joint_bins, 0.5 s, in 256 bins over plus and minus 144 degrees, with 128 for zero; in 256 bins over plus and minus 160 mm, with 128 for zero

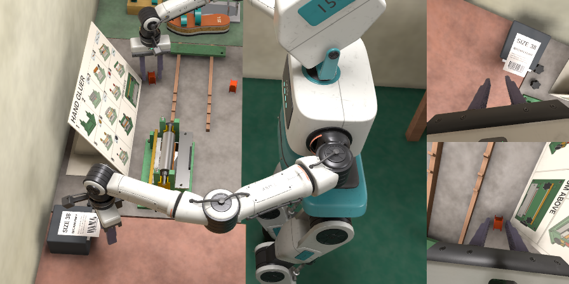R joints 90 48 -108 70 -83 73 -80, 546 -373 32, 0 0 -100, 98 20 0, 44. L joints 88 30 -86 49 -93 91 46, 618 301 116, 0 -1 -100, 46 -89 0, 43. Torso joints 357. Base. Camera 407 1136 1616, -4 -61 -79, -100 -1 5

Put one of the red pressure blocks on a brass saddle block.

128 128 128 128 128 128 128 0 128 128 128 128 128 128 128 86 128 128 128 128
